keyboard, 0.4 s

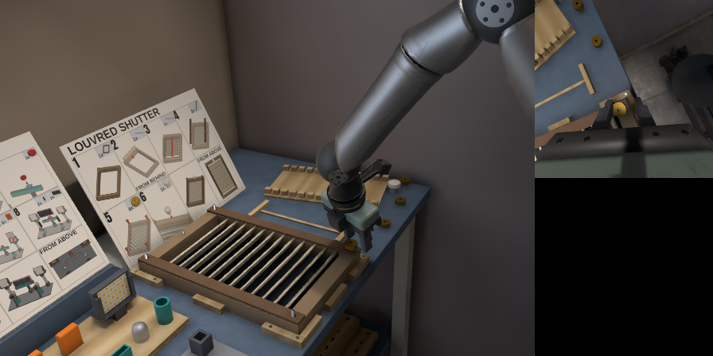R 137 590 874, 20 93 31, 59 14 -80, 39. Base. Camera 1459, -3 45 89, 100 8 0

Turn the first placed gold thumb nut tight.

> d3 s19 q2 x1
